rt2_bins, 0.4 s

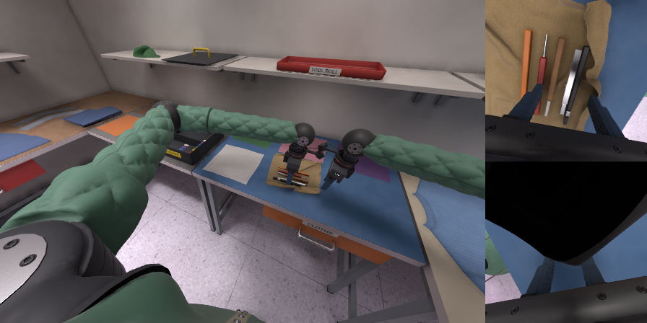R 673 -94 824, 2 14 -99, 98 -18 0, 38. L 683 44 799, 0 0 -100, -100 1 0, 71. Base. Camera 140 34 1317, 69 31 -65, 41 -91 0

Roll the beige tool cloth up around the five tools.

0 128 128 128 128 128 128 166 146 127 127 128 129 128 10 128 128 128
